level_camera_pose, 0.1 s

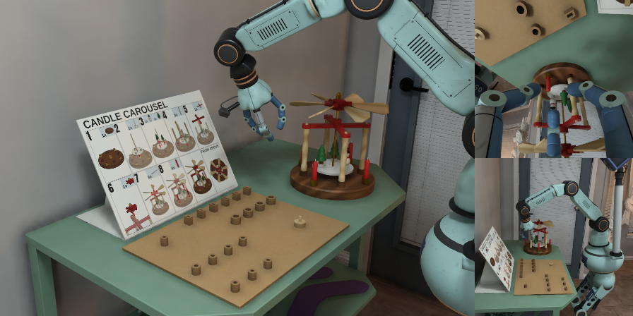R 93 416 1336, 41 89 19, 6 -24 97, 41, tips 0 -29 147, 25 15 147, -25 14 147. Base. Camera 1436, 1 35 94, 100 -2 0
R523604584541589519506476597041t500500500i500500500m500500500 B500500500

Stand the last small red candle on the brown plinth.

R521600578537589526489477597042
